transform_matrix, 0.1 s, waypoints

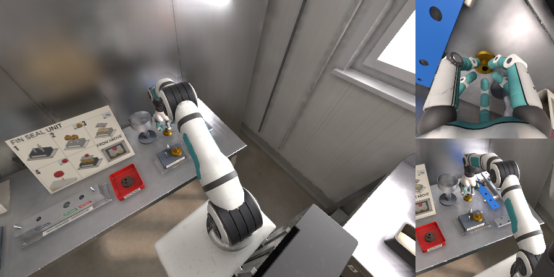R 732 -120 52, 0 0 -100, 35 94 0, 34, tips 0 -27 145, 23 -7 144, 14 19 144, -14 20 144, -23 -8 144. Camera 4 138 831, 49 -40 -77, -63 -78 0
matrix: -0.936 0.353 -0.002 0.732 0.353 0.936 0.000 -0.120 0.002 -0.001 -1.000 0.052; gripper: 0.034; thumb: 0.000 -0.027 0.145; index: 0.023 -0.007 0.144; middle: 0.014 0.019 0.144; ring: -0.014 0.020 0.144; little: -0.023 -0.008 0.144

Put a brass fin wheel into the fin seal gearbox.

matrix: -0.933 0.361 0.001 0.732 0.361 0.933 0.001 -0.120 -0.001 0.002 -1.000 0.043; gripper: 0.017; thumb: 0.000 -0.023 0.144; index: 0.018 -0.005 0.142; middle: 0.011 0.015 0.142; ring: -0.011 0.016 0.142; little: -0.018 -0.006 0.142
